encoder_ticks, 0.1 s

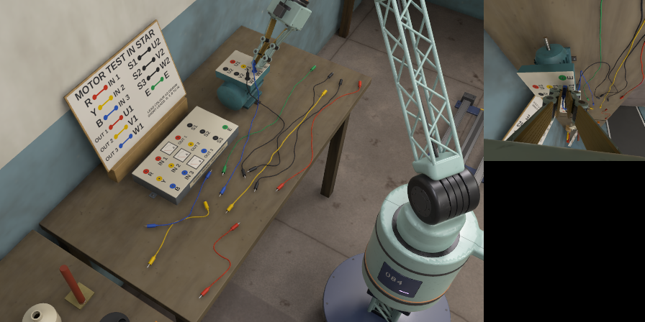R joints 125 42 91 42 69 -135, -235 -754 983, 63 -19 -75, 25 97 -4, 10. Torso joints 41. Base. Camera 1029 17 2281, -51 -35 -78, -55 83 -1
3467,2522,3087,2528,2829,515,10,41,0,0,2048

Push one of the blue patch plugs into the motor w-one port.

3465,2528,3091,2526,2816,511,0,41,0,0,2048
